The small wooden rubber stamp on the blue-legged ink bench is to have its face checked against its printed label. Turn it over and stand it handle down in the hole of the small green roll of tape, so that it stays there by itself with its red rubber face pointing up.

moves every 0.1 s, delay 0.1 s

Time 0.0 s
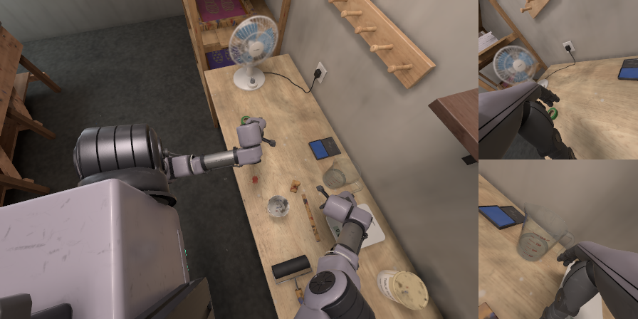C566 R605707287501600502592498539096t515488623i526605624m505606625r484606622l460602603e547609221 L525680353507600504472505404096t515512623i526395624m505394625r484394622l460398603e438650303

hold
R502500499t500503501i500497501m500496500r500496500l501497501 L501500499500501500500t500497501i500503501m500504500r500504500l501503501
R504500497500501499500t500507501i499493501m500493500r501493500l501495503 L502501497501503500500t500493501i499507501m500507500r501507500l501505503
R509500492499503497500t500510501i499490501m500490500r501490500l502493503 L504503494503507499500t500490501i499510501m500510500r501510500l502507503
R514499488499504495500t500511500i499490500m500489500r501490500l501494503 L507505490504511499500t500489500i499510500m500511500r501510500l501506503
R519499483499505494500t500511500i499490500m500489500r501489500l501495502 L509506488505514499500t500489500i499510500m500511500r501511500l501505502
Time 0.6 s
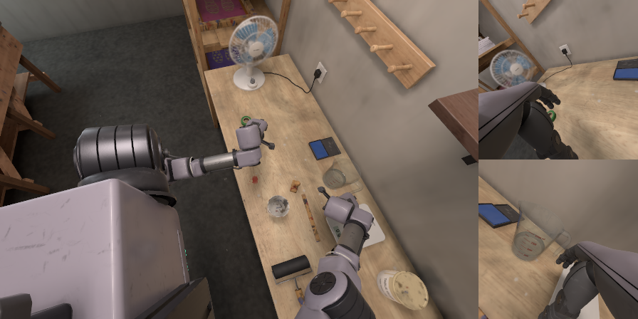C566 R609707284505600501593495536083t515498624i525595626m505596625r485596622l462595607e548609220 L527681350508599507463509407082t515502624i525405626m505404625r485404622l462405607e437650300

R525498479499507492500t500511500i499490500m500489500r501489500l501495502 L511507486506517498500t500489500i499510500m500511500r501511500l501505502
R527498476499508491500i500497500m500498500r501494500l501493502 L510507486506518498500t500489500i499511500m500511500r501511500l502507502
R528497476499507491500t501522499i499490500m500495500r500496500l502493502 L510507486506518498500t500489500i499510500m500511500r501511500l502509502
R529494477500507490500t500502500i500499500m500498500r500499500 L511507486506517498500t500495500i500501500m500501500r500505500l502509501
R529492477500507490500t500503500i500499500m500498500r500498500 L510507485506517498500t501480497i499508499m500505499r500504500l502509500
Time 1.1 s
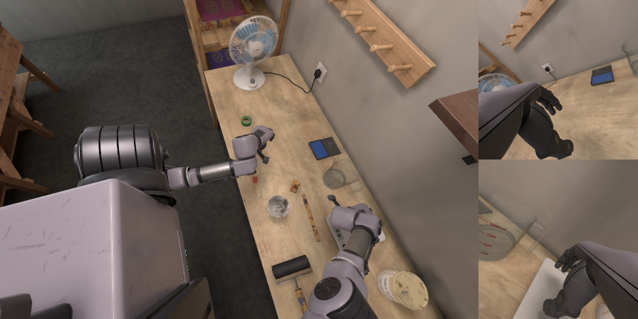C566 R624705271520598498595481524051t516518624i524583626m505586625r486586622l464586610e549609217 L533684343514598514437520425052t515486624i524419626m505419625r486420622l464416610e434651291

R528491477501506489500t499491500i500502500m500498500r500499500 L510506486506517498500t500501500i500502500m500502500l500501500
R528490477501505489500 L510507486506518498500t500501500i500501500m500501500r500502500l500502500
R528487479502504489500m500499500 L511507486506518497500t499506501i500500501m500502500l500502500
R528486479502504488500 L511507486506518497500i500501500m500502500r500501500
R526486481502502488500 L510506486506517498500
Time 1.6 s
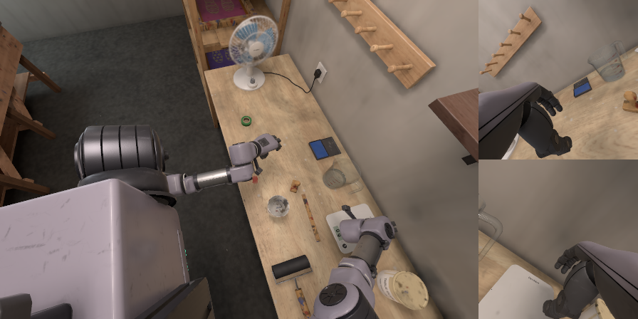C566 R639699260539592499591461515060t515509624i524585626m505584625r486585622l464585610e551609215 L539688336523595520417530452047t515484624i523422626m505422625r486422622l465422609e432651286

R525486483503500489500 L510507486506517498500
R522487487504497490500 L510507487506517498500
R518489491505495492500 L511507487506518498500
R513492496505493494500 L510507486506518498500
R509495500506491496500 L511506486506518498500
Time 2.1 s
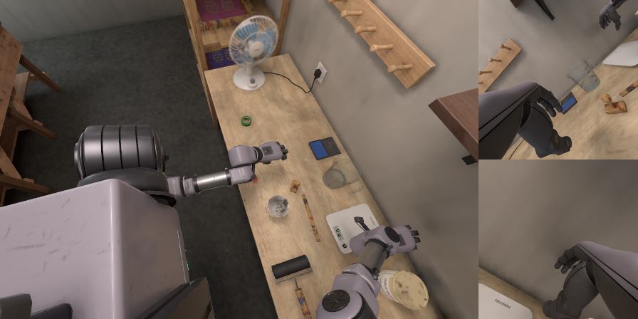C566 R650692254553584508583446516060t515509624i524585626m505584625r486585622l464585610e552611212 L544691329533592522408536484045t515483624i523423626m505423625r486422622l465422609e432651285

R503500503506490499500 L510506486506518499500
R499503505507490502500 L510506487506517499500
R498503506508490503500 L510507487506517498500
R497502505509490504500 L511507487506518498500
R496501503509491505500 L510507487506518499500
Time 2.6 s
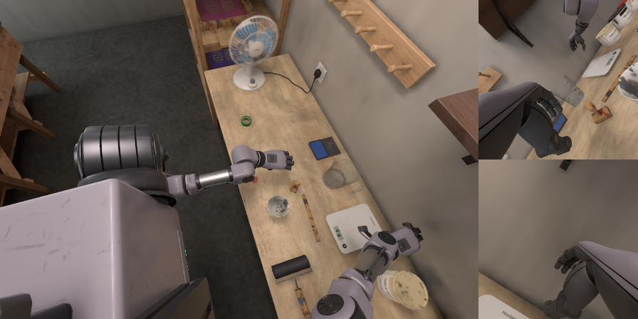C566 R650693257547583529580446524060t515509624i524585626m505585625r486585622l464585610e550617209 L550695321542588520410539518045t515483624i523423626m505423625r486422622l465422609e434652288

R495499500509492505500 L510507487506518499500
R493496497510492505500 L511507487506518498500
R491493495511492504500 L510506487506518498500
R489490493511492503500 L510506487506518498500
R487489492510492503500 L510507487506517499500
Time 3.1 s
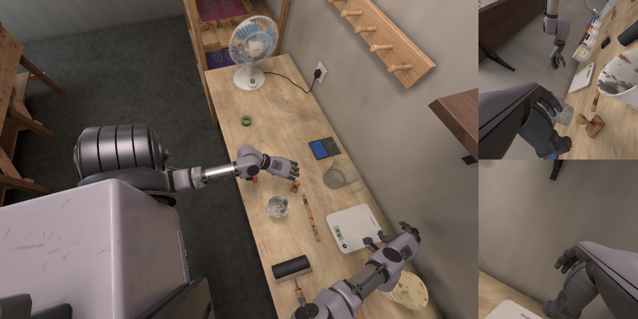C566 R646690256535579550581448527060t515509624i524585626m505584625r486585622l464585610e541632200 L556698314551585515422537551045t515483624i523423626m505423625r486422622l465422609e439652293

R487489491509493503500 L510506488506516499500
R488490493508495503500 L509505489505515499500
R491493495506496502500 L507503493504512499500
R494496497504497501500 L504502496502508499500
R498497498 L502502498
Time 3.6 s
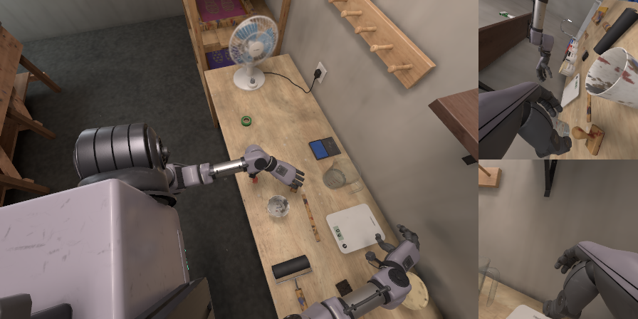C566 R640686253526574562581448528060t515509624i524585626m505584625r486585622l464585610e535639194 L561701309556582510438534571045t515483624i523423626m505423625r486422622l465422609e446653296

R499499499 L501501499500501500500
hold
hold
L500501500
L502504501
L505508501
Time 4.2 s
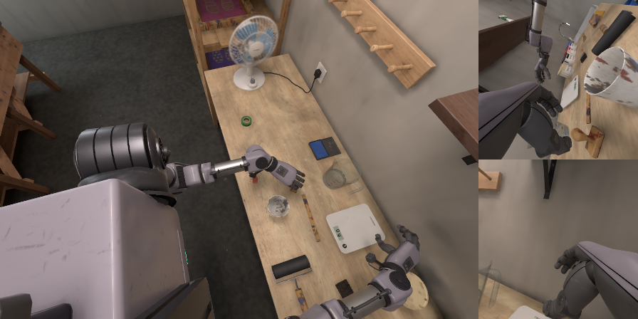C566 R640686253526574563581448528060t515509624i524585626m505584625r486585622l464585610e534639194 L561702308556582509438534571045t515483624i523423626m505423625r486422622l465422609e447653296

L510514502
L514520502
L517523503
L517524503
L513520503
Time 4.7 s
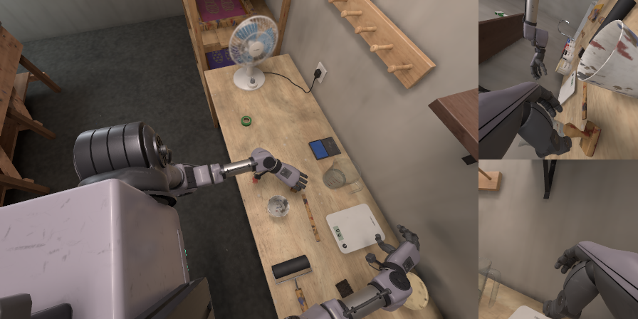C566 R640686253526574562581448528060t515509624i524585626m505584625r486585622l464585610e534639194 L568712309556582509439534571045t515483624i523423626m505423625r486422622l465422609e457654295

L509514502
L505509501
L504505501
hold
hold
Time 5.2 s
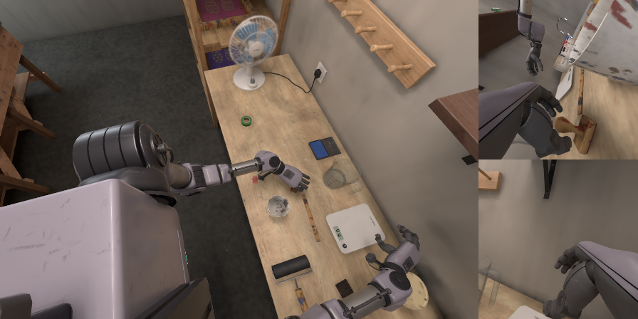C566 R640686253526574563581448528060t515509624i524585626m505584625r486585622l464585610e534639194 L571716310556582509438534571045t515483624i523423626m505423625r486422622l465422609e462654296

hold
Lt500497500i500504500m500503500r500504500l501503500
Lt500496500i499505500m500505500r500505500l501505500
L500501500t500496500i499506500r500505500
Lt500496500i499506500m500505500r500505500l501505500
Lt500496500i499506500m500505500r500505500l501505500
Lt500496500i499506500m500505500r500505500l501505500
